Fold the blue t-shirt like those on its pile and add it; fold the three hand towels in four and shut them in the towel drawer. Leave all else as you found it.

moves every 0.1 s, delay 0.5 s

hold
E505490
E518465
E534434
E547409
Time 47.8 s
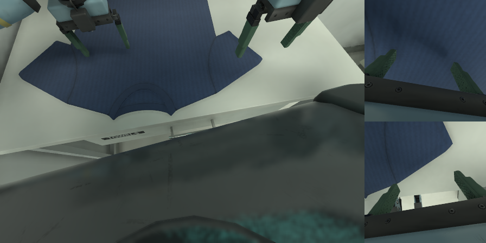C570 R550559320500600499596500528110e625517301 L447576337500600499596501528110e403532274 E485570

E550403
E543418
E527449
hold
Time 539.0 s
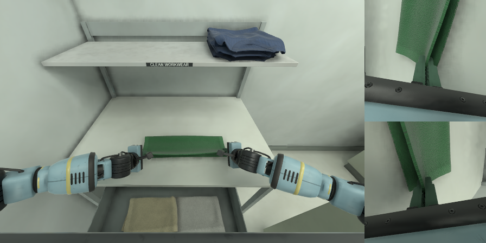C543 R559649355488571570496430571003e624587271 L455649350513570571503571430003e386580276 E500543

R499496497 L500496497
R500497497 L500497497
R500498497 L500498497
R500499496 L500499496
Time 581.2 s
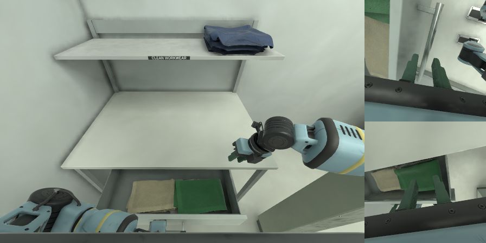C543 R556620324474595517597526502031e636560273 L484671271499595530501530405028e411605275 E500543

hold
hold
L500500499500500500492
hold
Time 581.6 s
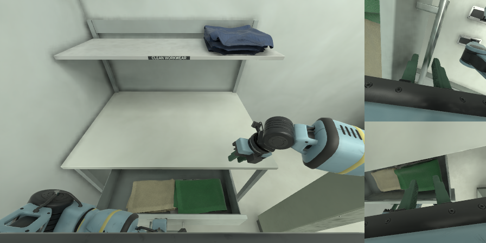C543 R556620324474595517597526502031e636560272 L484676273499595530501530405028e412605274 E500543

L500500500500500500492
L500500500500500500495
hold
hold
L500500500500500500494
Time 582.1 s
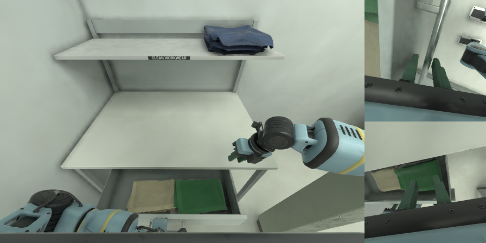C543 R556620324474595517597526502031e635560273 L484676273499595530501530405021e412606274 E500543

hold
L500500501500500500495
hold
hold
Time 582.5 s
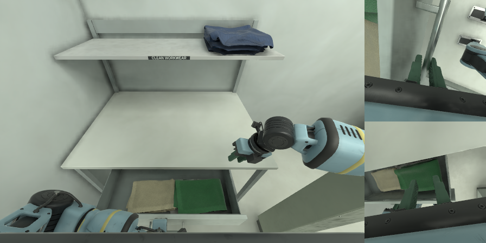C543 R556620324474595517597526502031e636560273 L484676273499595530501530405015e412606274 E500543

hold
L500500504
L500500506501499500500e501497504
L500500510503499499500
L500500515504499499500
L500500520504499500500
L500499524505498500500
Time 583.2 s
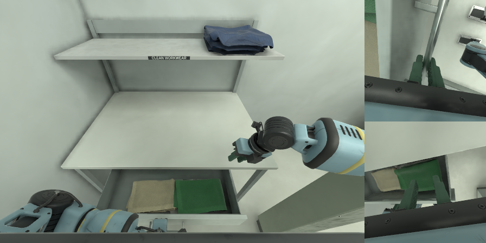C543 R556619324474595517597526502031e635560273 L484676273499595530500530405012e412605274 E500543

L500499526506498500500
L500499527506498500500
L500499529506498500500
L500499530507498500500
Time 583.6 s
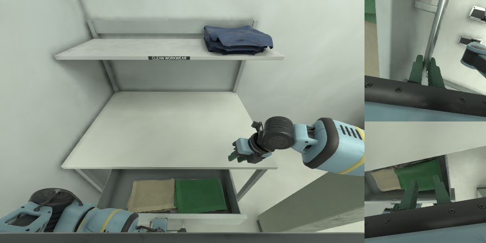C542 R556619324474595517597526502031e636560273 L484677275500595531500531405012e412604276 E500543

L500499532507498500500
L500499532507498500500e502494508
L499499533507498500500e502494508
L499499533507498500500e502495506
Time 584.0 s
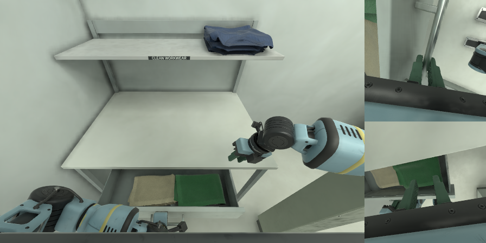C543 R556619324474595517597526502031e636560273 L484676282500593536500536407012e412603277 E500543

L499498533508498500500e502496505
L499498533508498499500e502496505
L499498533507498500500
L499498533507498500500
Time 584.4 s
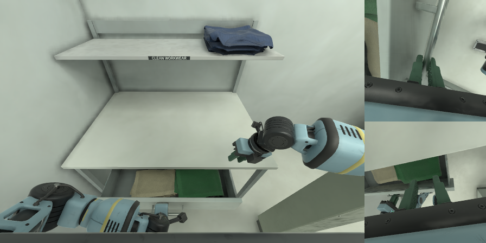C543 R556619324474595517597526502031e636560273 L484676292500590543500543410012e412601280 E500543

L499498532508498500500
L499498530507498500500
L499498528506498500500
L499498527506498500500
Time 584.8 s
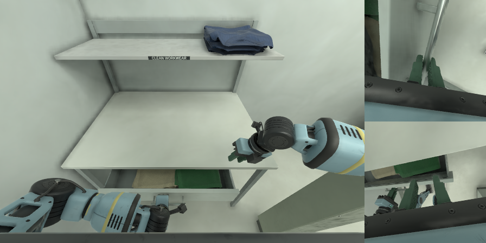C543 R556619324474595517597526502031e636560273 L484676302500586550500550414012e413600282 E500543

L498498526506498499500
L498498524506498499500
L498498522505498500500e504496505
L498498520504498500500
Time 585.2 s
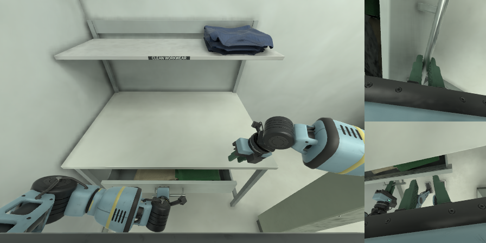C543 R556619324474595517597526502031e636560273 L484676311500583556500556417012e414599283 E500543

L498498518
L498498516503498500500
hold
hold
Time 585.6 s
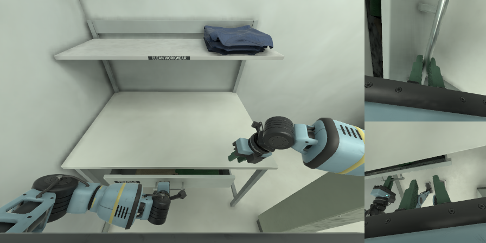C543 R556619324474595517597526502031e636560273 L484676318500579561500561421012e415598284 E500543

hold
L498498511
L498498512
L498498514
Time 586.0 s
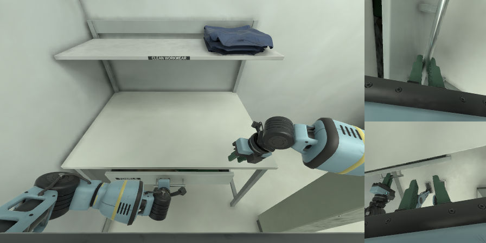C543 R556619324474595517597526502031e635560273 L484676321500578563500563422012e415598284 E500543

L498498515
L498498515
L498498514
L498498514
L498498514
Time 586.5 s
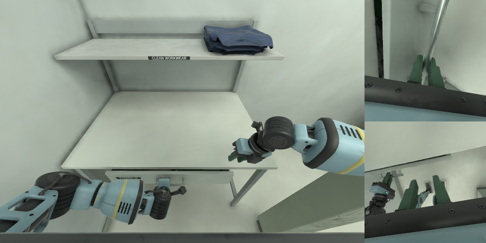C543 R556619324474595517597526502031e635560273 L484676322500578563500563422012e416598285 E500543

L498498514
L498498514
L498498514
L498498514
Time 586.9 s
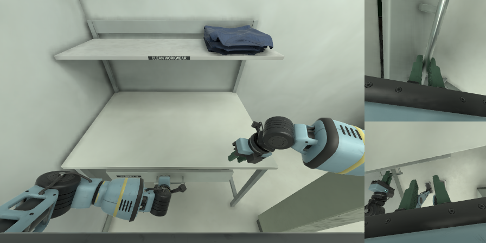C543 R556619324474595517597526502031e635560273 L484676324500578563500563422012e416597285 E500543

L498498514
L498498514
L498498515
L498498515
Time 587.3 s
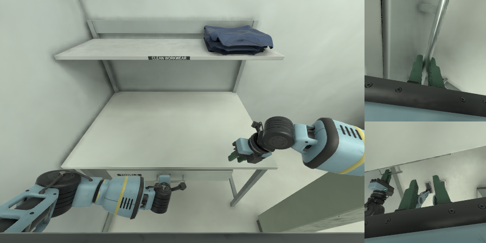C543 R556619324474595517597526502031e635560273 L484676326500578563500563422012e416597286 E500543

L498498514
L498498514
L498498514
L498498514
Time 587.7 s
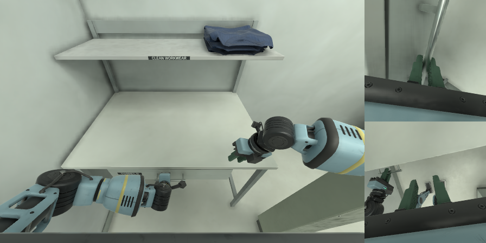C543 R556619324474595517597526502031e635560273 L484676328500578563500563422012e417597286 E500543

L498498516
L498498518
L500501501500500500500
hold
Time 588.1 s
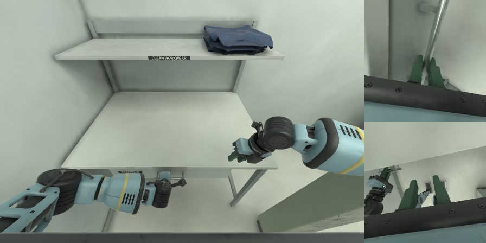C543 R556619324474595517597526502031e635560273 L484676330500578563500563422012e417597286 E500543

hold
hold
hold
hold
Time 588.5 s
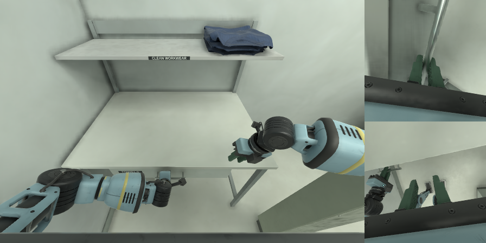C543 R556619324474595517597526502031e635560273 L484676330500578562500562422012e417597286 E500543

L500500501500500500514
hold
hold
hold
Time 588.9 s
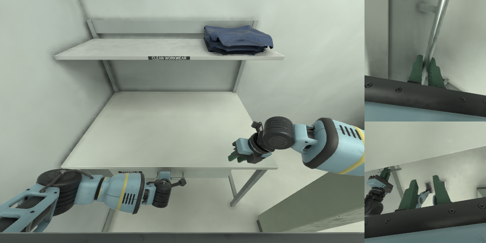C543 R556620324474595517597526502031e635560273 L484676330500578562500562422012e417597286 E500543

L500499499
L500496497
L500493494
L500489491
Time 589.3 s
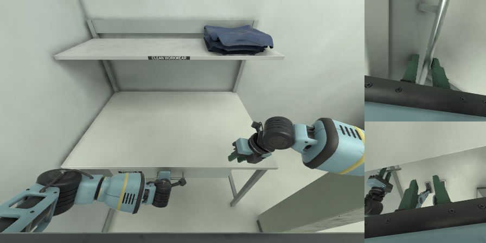C543 R556620324474595517597526502031e635560273 L484677330500578562500562422026e417597286 E500543

L500486489
L499483487
L499481486e493493502
L497479485499499500500e491492503
L494478484499499500511e489492501
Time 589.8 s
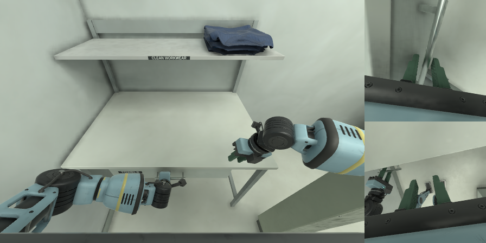C543 R556620324474595517597526502031e635560273 L484674328500578562500562422026e415596286 E500543

L492477483499500500500
L489475483498500500518
L486476482
L483477484499499500511
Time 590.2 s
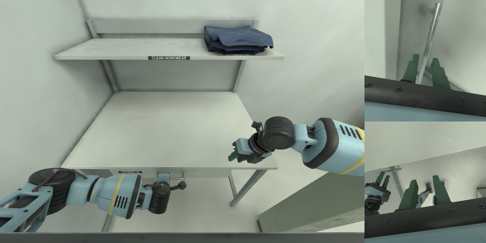C543 R556620324474595517597526502031e636560273 L484666322500578562500562422026e412594286 E500543

L481478485499499500500
L481479486498500500511
L481481488
L481483490e482486495
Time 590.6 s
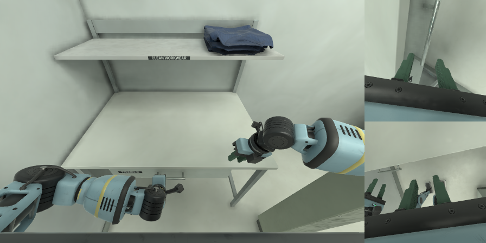C543 R556620324474595517597526502031e636560273 L480656314500580560501560420048e405590285 E500543

L482486491499499500500
L485488493
L489491495
L492494497
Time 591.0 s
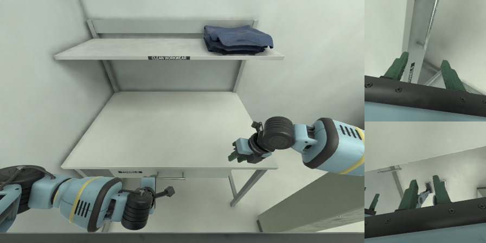C543 R556620324474595517596526502031e636560273 L471646307500581559501559419070e395585282 E500543

hold
L499499500
hold
hold
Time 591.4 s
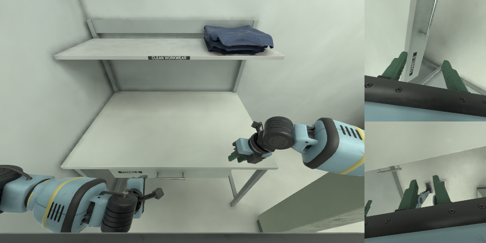C543 R556619324474595517597526502031e636560272 L464640304499582558502558418070e389580279 E500543

hold
hold
hold
hold
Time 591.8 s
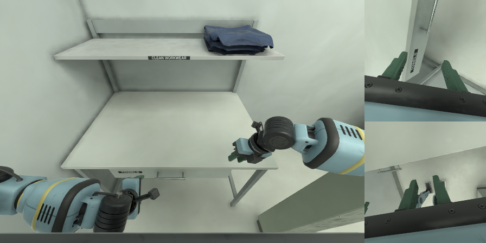C543 R556619324474595517597526502031e636560272 L463638303499582558502558418070e387579278 E500543

hold
hold
hold
hold
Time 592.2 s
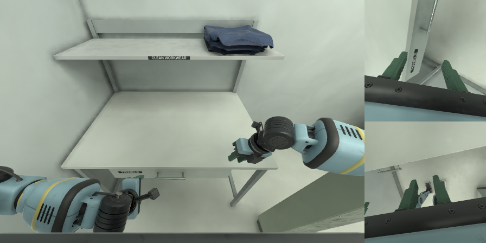C543 R556619324474595517597526502031e636560272 L463638303499582558502558418070e387579278 E500543

hold
hold
hold
hold
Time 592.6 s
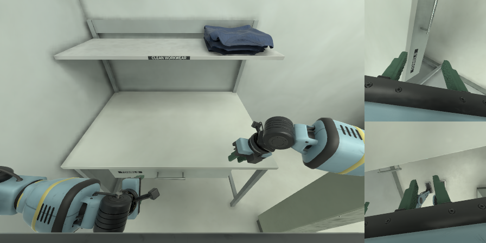C543 R556619324474595517597526502031e636560272 L463638303499582558502558418070e387579278 E500543

done
